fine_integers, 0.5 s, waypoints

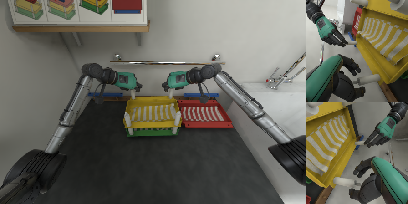R 627 -102 178, 63 1 -77, 0 100 1, 36, tips 15 22 124, 24 72 126, 6 72 125, -10 40 66, -22 39 59. L 622 114 178, 64 2 -77, 0 100 2, 36, tips 15 -21 124, 24 -72 125, 6 -72 125, -10 -40 66, -21 -39 60. Base. Head 0 33. Camera 168 0 510, 73 0 -69, 0 -100 0
62712,-10245,17845,-12,24543,95,3555,1469,2162,12431,2353,7211,12553,613,7222,12525,-983,4034,6552,-2158,3942,5911,62154,11449,17785,108,24531,293,3604,1510,-2123,12442,2409,-7226,12535,647,-7228,12509,-985,-4013,6616,-2120,-3886,5981,0,0,0,13,5743

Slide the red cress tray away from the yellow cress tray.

60319,-11005,21106,34,24626,218,5138,1469,1290,12431,2354,8092,12554,613,8106,12526,-988,4033,6565,-2138,3944,5917,59966,11210,21376,60,24553,160,3637,1526,-2116,12439,2407,-7171,12530,643,-7181,12502,-987,-4018,6558,-2090,-3872,5990,-56,0,0,16,5744
